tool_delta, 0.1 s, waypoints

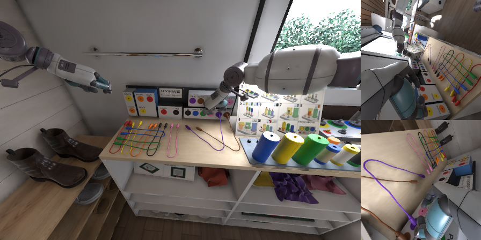R 205 369 596, 35 83 43, -93 37 6, 13, tips 24 34 133, 26 82 135, 9 54 93. L -337 200 493, 5 76 65, -100 0 8, 14, tips 24 -34 133, 26 -83 135, 9 -54 93. Base. Head 0 35. Camera 454, 0 58 81, 100 0 0

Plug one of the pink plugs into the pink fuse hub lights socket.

R495557494490500505501t500500500i500500500m500500500 L501500500499500499499t500500500i500501500m500500500 B500500500 E502501
